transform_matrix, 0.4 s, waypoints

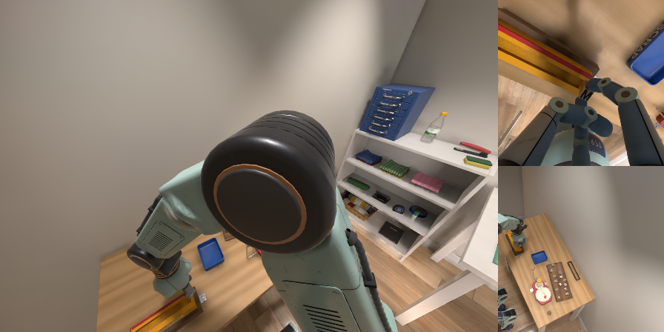R 327 220 109, 1 -1 -100, 1 -100 1, 28, tips 0 28 102, 17 10 149, -16 9 150. Base. Camera 47 161 706, 68 -46 -57, -56 -83 0
matrix: 1.000 0.011 0.009 0.327 0.011 -1.000 -0.008 0.220 0.009 0.008 -1.000 0.109; gripper: 0.028; thumb: 0.000 0.028 0.102; index: 0.017 0.010 0.149; middle: -0.016 0.009 0.150
base: 0.000 0.000 0.000

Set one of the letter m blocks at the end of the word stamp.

matrix: 1.000 -0.020 0.006 0.320 -0.020 -1.000 -0.005 0.230 0.006 0.005 -1.000 0.103; gripper: 0.013; index: 0.013 0.009 0.148; middle: -0.012 0.009 0.148
